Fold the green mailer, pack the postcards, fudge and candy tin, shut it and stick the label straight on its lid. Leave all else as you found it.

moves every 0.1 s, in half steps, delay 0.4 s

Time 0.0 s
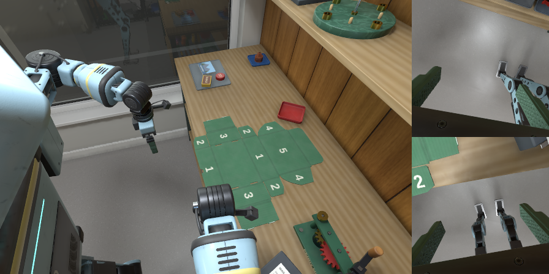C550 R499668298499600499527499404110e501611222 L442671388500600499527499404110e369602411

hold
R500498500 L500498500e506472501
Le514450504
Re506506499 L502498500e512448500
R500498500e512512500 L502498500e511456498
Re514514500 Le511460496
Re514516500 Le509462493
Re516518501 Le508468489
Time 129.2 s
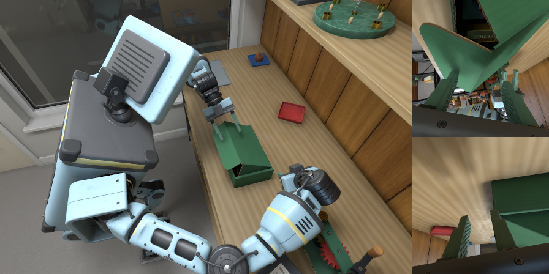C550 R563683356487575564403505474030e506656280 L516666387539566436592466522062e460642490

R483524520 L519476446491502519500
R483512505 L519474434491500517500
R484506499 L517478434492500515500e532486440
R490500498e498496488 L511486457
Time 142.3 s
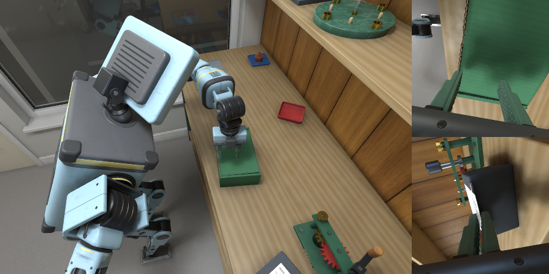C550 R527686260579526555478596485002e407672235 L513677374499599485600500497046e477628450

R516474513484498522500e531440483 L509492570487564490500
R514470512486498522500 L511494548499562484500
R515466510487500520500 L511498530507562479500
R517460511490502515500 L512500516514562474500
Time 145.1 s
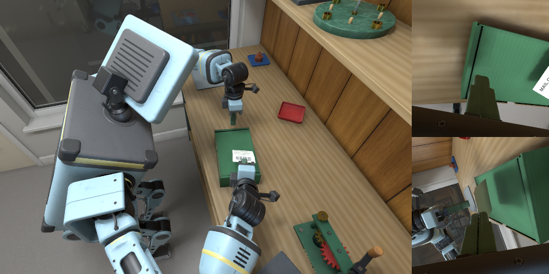C550 R524666360508539592496592461000e479651245 L520673408500599486505486401000e471636473

hold
hold
hold
L500502502
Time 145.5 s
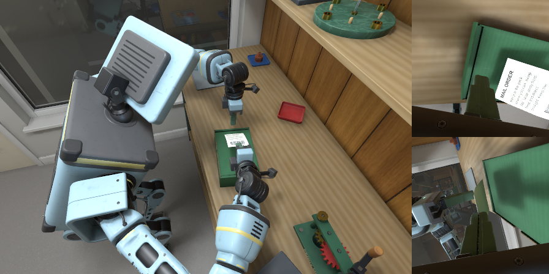C550 R522667375495534594501594466000e490654255 L520673408500599486505486401000e471636473

hold
hold
hold
R500516500 L501506480506500499500
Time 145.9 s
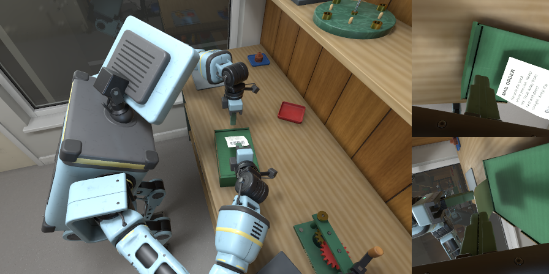C550 R522667375495534594501594466000e490654255 L520673408500599486505486401000e471636473

R500530498 L502512460512500500500
R501536494 L502516450512500502500
R502536490 L501518456510500502500
R500534490 L502522464
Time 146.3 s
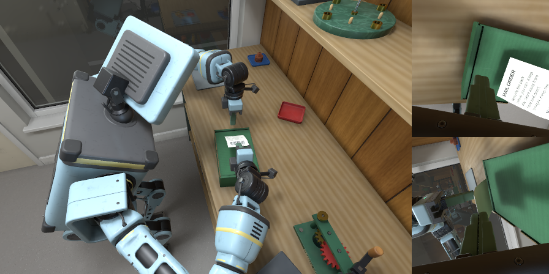C550 R522667375495534594501594466000e490654255 L520673408500599486505486401000e471636473

R500532488 L500526472
R500530488 L501532480
R502524490 L502534490
R501514496 L501534496
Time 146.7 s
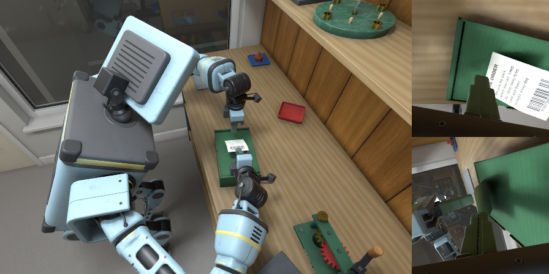C550 R522674374495534594501594466000e489658254 L520676399500600494505494400000e475635464

L498528498
R500500500 L498516500
hold
hold
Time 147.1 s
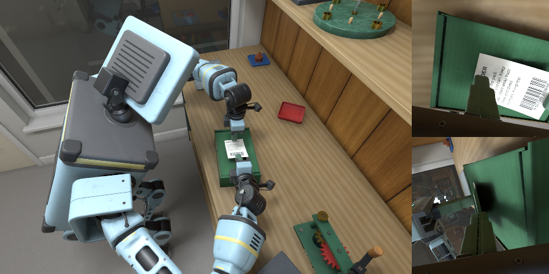C550 R522680371495534594501594466000e487661253 L521683395500600495505495400000e476638461

R500498498500500500516 L500510502
hold
hold
R501498494
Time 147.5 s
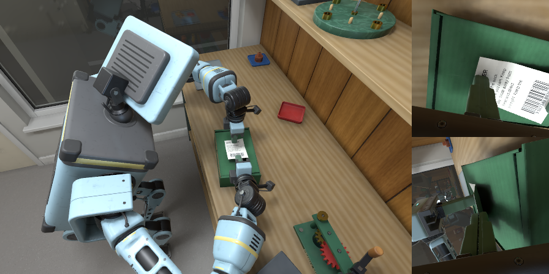C550 R522681371495534594502594466000e487661253 L520685395500600494505494400000e477640461

R503500482496500501500
R503502468494500501500
R502502462492500499500e481482481
R502502462492500499500 L500508500
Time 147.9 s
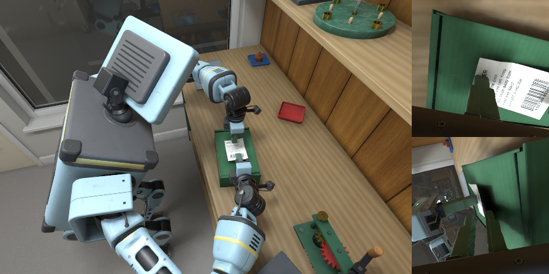C550 R522680371496534594502594466016e487661253 L520685395500600494505494400000e477640461

R502504464492498501500
R503510468492500501500
R503516480
R501522494
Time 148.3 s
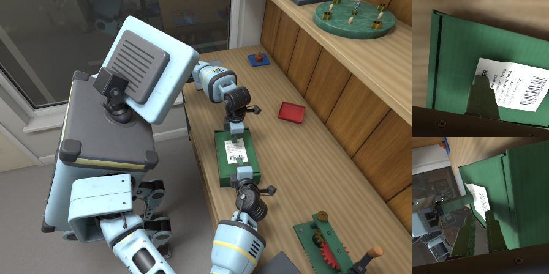C550 R522680365496538593502593462016e484659250 L520685395500600494505494400000e477640461

R502516500
hold
hold
R502512502 L500508490498500502500
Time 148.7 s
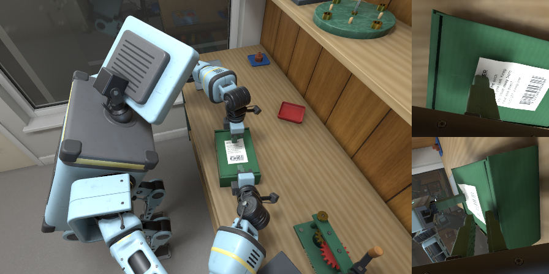C550 R523682359496542591502591458016e481657247 L520685395500600494505494400000e477640461

L500508474496500501500
L502508448490500500500
R502512502 L504508426486500500500
L505508418488502500500
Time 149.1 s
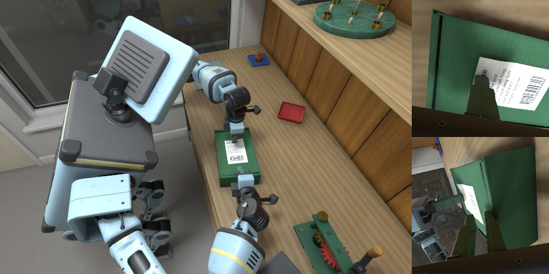C550 R523683359496542591502591458015e480658247 L520685395501600494505494400000e477640461

L505510420
L504510422
L502508427498500502500
L488498449502500502500
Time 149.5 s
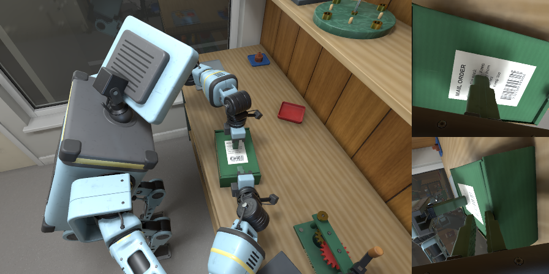C550 R523683359496542591502591458015e480658247 L521685385501599489506489401000e478641456

L473492477504502501500
L471500503504502501500
L475512518504500501500
R499512504498498502500 L486514538e496500538
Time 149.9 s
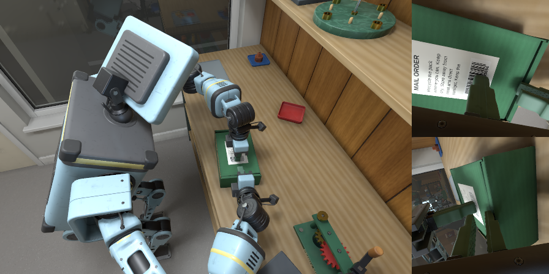C550 R523683358496542591502591458015e480658246 L521685371501599489506489401000e481640443

L494508560502500500500e491494555
L498508575e488498565
L498508579504500503500e486506565
R502512500 L499508581
